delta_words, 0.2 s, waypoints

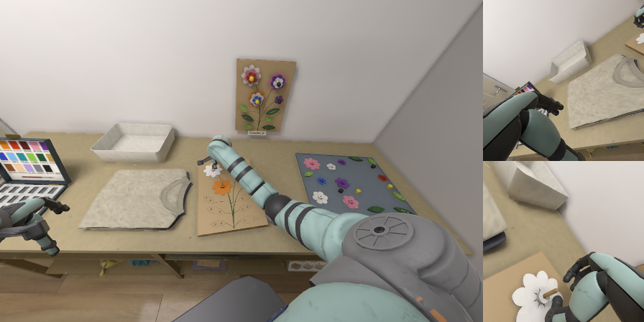R -106 548 527, -1 100 1, -35 -1 94, 15, tips 14 21 90, 14 59 91, 6 37 62. L -367 354 141, 0 100 0, 50 0 -87, 81, tips 13 10 103, 18 -89 104, 3 -90 105. Base. Head -30 40. Camera 607, 3 70 71, 100 -5 0

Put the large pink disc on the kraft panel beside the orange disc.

R right 22 up 31 away 3 tipnear 1 cw 1 tipright 1 open 3t500498500i500502500m500500500 L right 0 tipaway 0 B500500500
